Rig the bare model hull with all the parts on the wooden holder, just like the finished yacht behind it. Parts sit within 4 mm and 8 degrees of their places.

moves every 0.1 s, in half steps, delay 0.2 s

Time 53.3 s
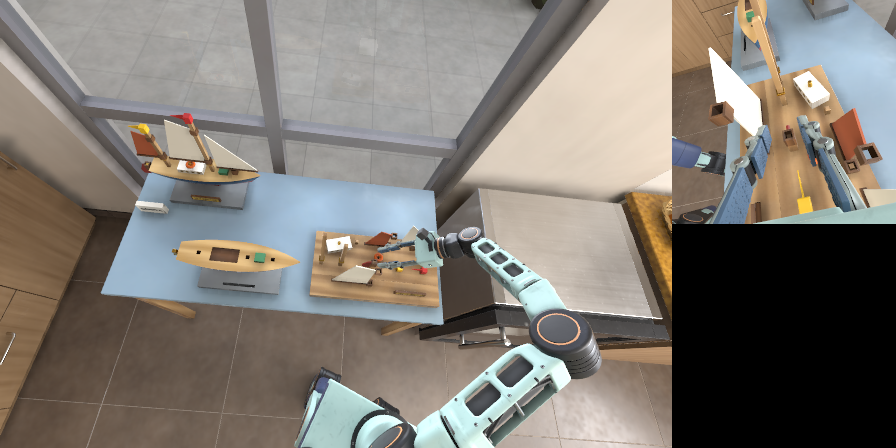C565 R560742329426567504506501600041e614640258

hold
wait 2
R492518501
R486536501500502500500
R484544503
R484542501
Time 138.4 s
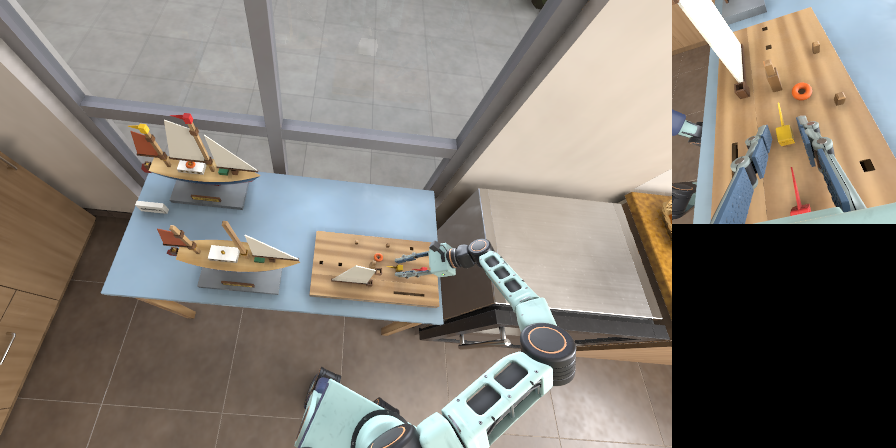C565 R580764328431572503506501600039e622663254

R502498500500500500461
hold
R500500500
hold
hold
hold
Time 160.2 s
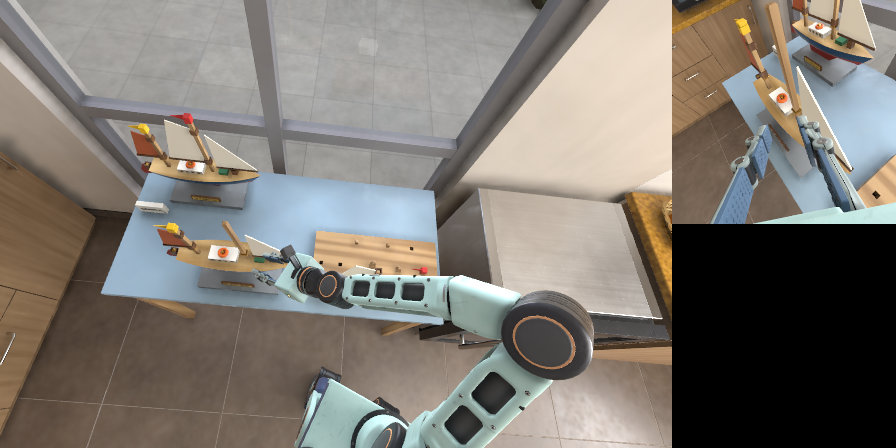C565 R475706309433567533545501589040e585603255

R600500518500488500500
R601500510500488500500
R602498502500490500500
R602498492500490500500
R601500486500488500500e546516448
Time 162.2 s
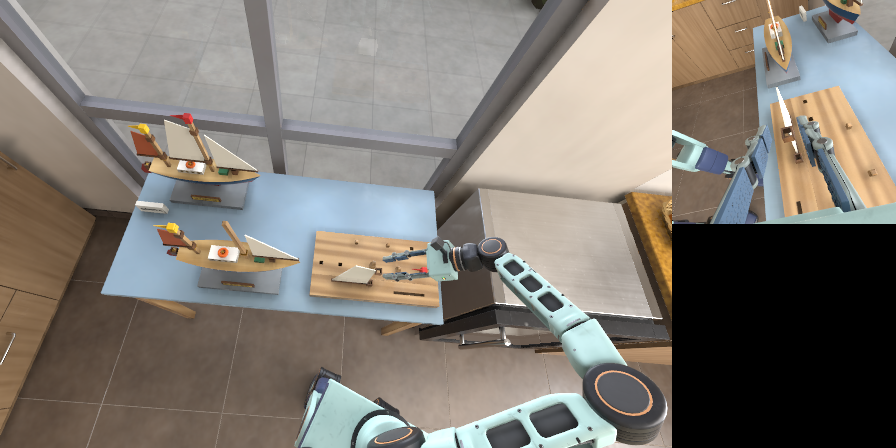C565 R559719314423563504506501600040e622630236

R484534501
R480542502500500498500
R482540501
R486532499
R490524501502502500500
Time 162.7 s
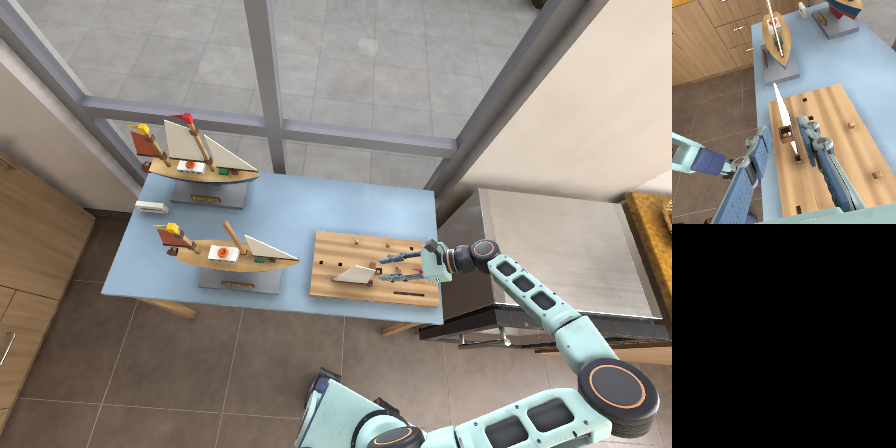C565 R555726314423564504506501600040e622633239

R496512500
R500504500
R500500500
hold
R500500500500500500460
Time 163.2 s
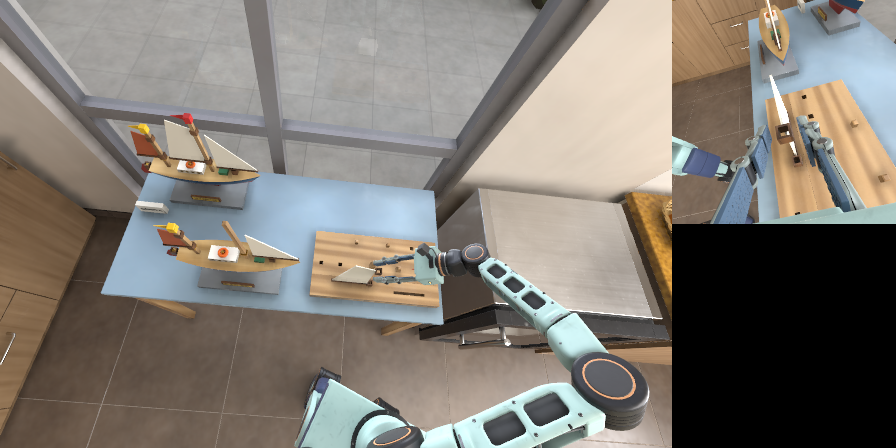C565 R554731314423564505507500600040e622635240

R500500500
hold
hold
hold
hold
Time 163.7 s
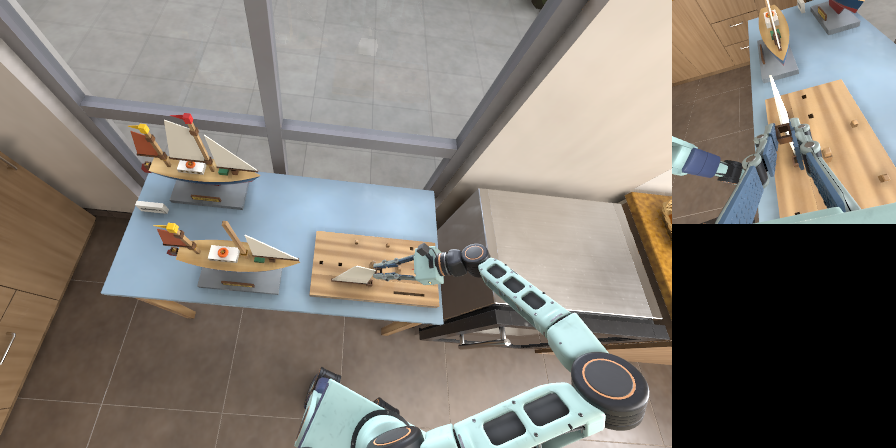C565 R554731314423564505507500600019e622635240

hold
hold
R500482500e500494494
R498462500e495482490
R494448502e489470491
R485438507e485464493
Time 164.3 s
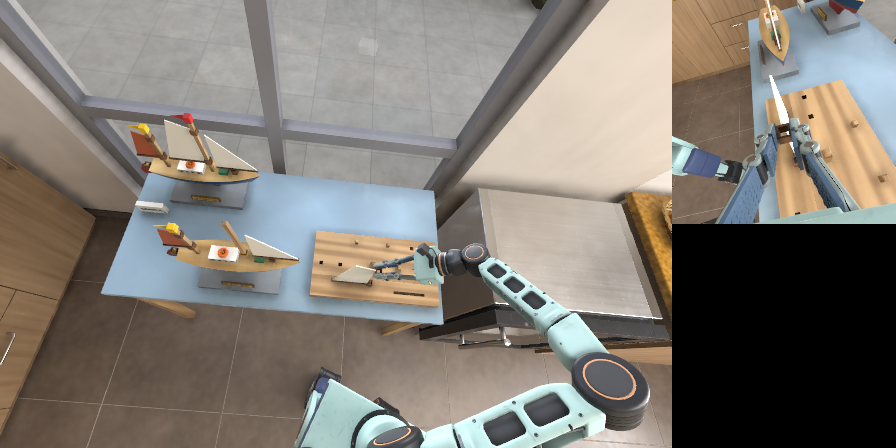C565 R554728314423564505507500600018e622633239

R469430514e478460502
R452422522e471456508
R440420527e467456515
R436422529500500500500e465460517
R434426531e465464519
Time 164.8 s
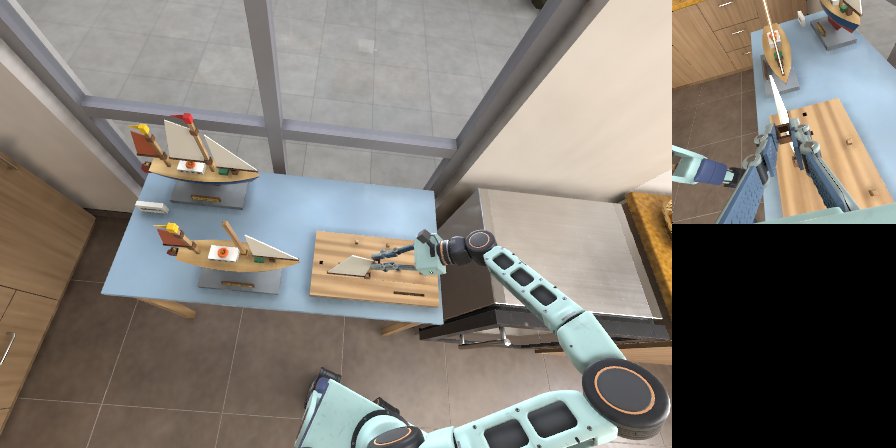C565 R545710318424564505507500600018e615621239

R432426531500500500500e464466521
R430428532
R430430530
R428430528
R426430526
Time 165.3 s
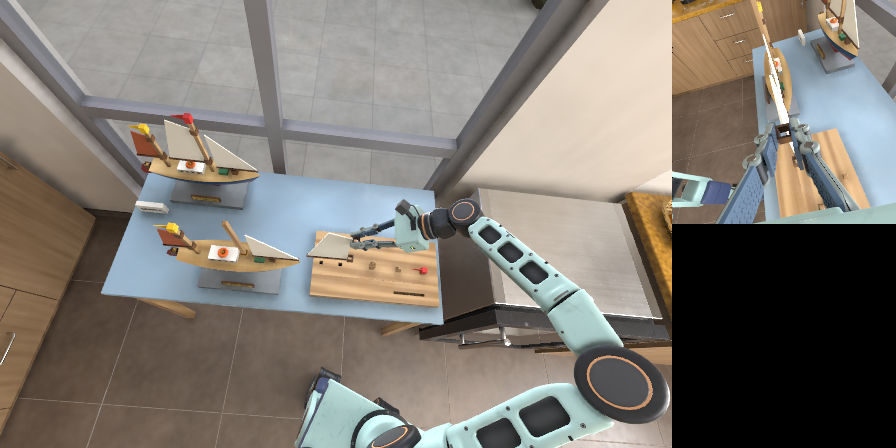C565 R527690326424565504506500600018e604611245

R426432524e460480521
R427434522e460482521
R425430518e455478520
R425428516500500500500e453476518
R425426514e453478514
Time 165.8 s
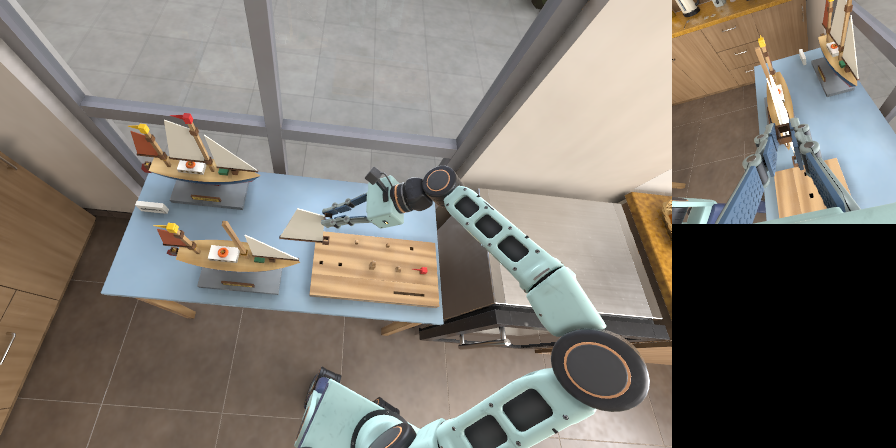C565 R507671332424565504506501600018e591604250

R429428510
R428428506
R426428504
R422428502
R422434498500502500500
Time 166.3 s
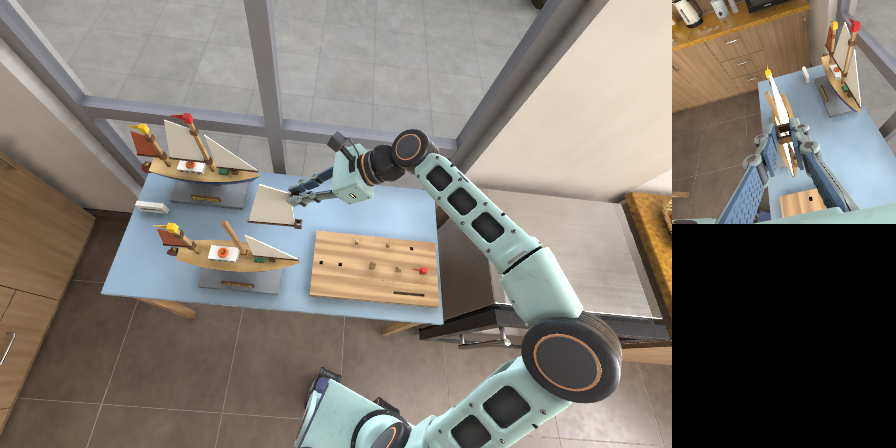C565 R487651334425566504506501600018e577598254

R419442494
R413446489e453492512
R407462485e455496514
R404476481
R412498481500500500500
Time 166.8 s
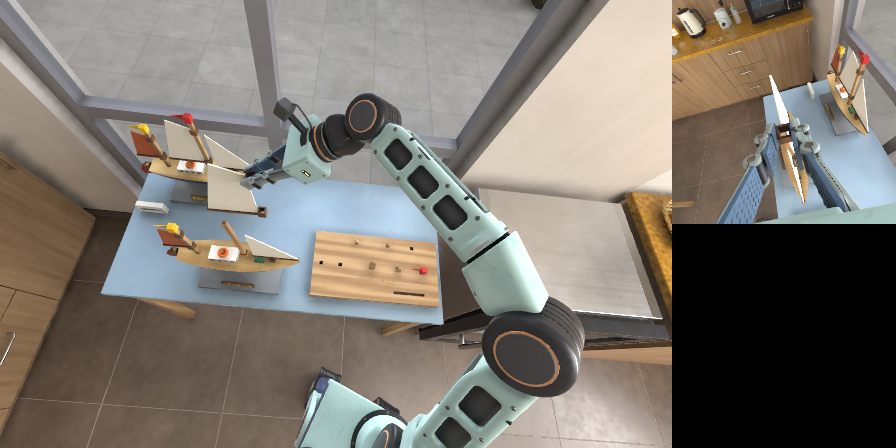C565 R464635333425566504506501600018e563595257

R426514480
R453526488
R477528494
R496518498
R500506500500498500500
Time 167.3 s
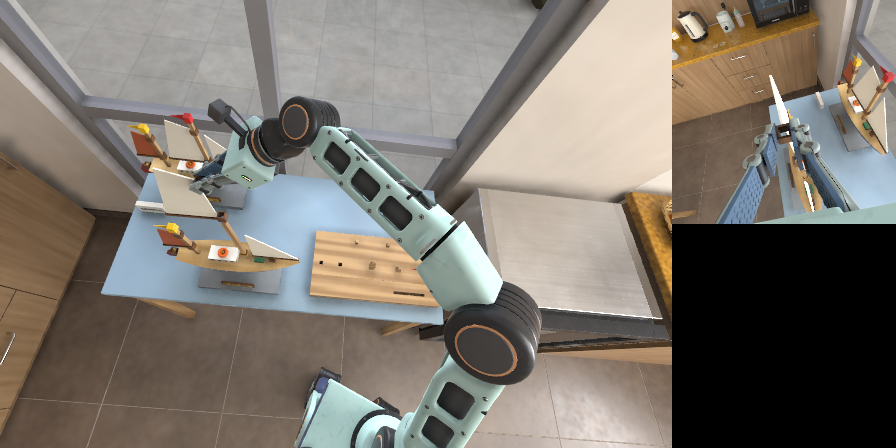C565 R445637328426567504506501600018e555595259

hold
hold
R500506500502502498500
R500514498
R500516498
